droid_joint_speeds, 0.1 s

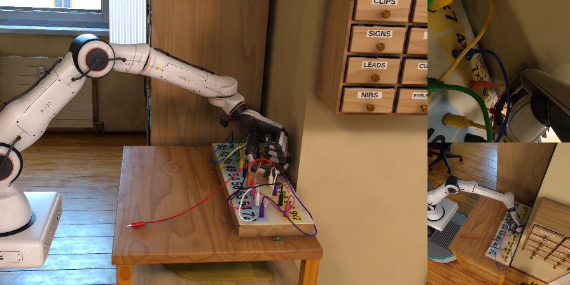R joints -22 39 74 -79 67 21, 791 78 838, -2 -68 -74, 100 -3 0, 0, tips 24 54 154, 28 79 157, 10 64 89, -14 61 79, -31 59 72. Torso joints 332. Base. Camera 454 -1249 1438, 12 93 -35, 99 -11 5

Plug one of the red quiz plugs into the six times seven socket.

[-0.04, 0.03, -0.04, 0.00, 0.05, -0.01, 1.00, 0.000, 0.000, 0.000, 0.000, 0.000, 0.000, 0.000, 0.000, 0.000, 0.000, 0.000, 0.000, 0.000, 0.000, 0.000, 0.000, 0.000, 0.000, 0.00]
